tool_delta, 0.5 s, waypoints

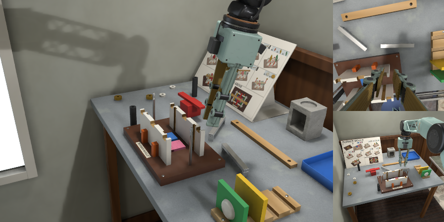R 127 421 809, -21 98 -3, 14 0 -99, 28. Base. Camera 571, 0 45 89, 100 0 0

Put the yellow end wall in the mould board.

R514598492511511564504 B500500500
